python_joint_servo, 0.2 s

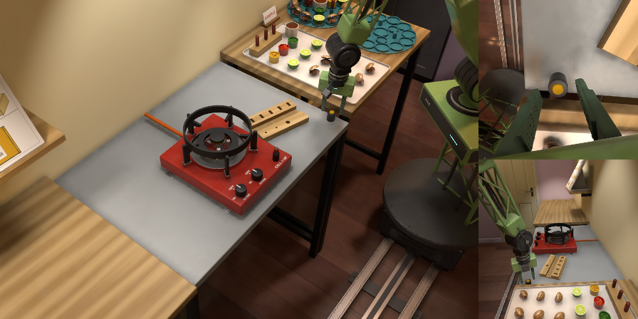R joints 0 26 137 0 17 -61, 583 2 859, 0 0 -100, 87 -49 0, 49. Torso joints 545. Base. Camera 1143 1233 1998, -13 -68 -72, -98 19 0
arm.servo_j([-0.004, 0.450, 2.390, 0.001, 0.299, -1.059])
arm.gripper.move(0.049)
torso.move(0.545)
base.move(0.000, 0.000, 0.000)

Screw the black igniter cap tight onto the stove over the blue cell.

arm.servo_j([-0.004, 0.485, 2.403, 0.001, 0.252, -1.059])
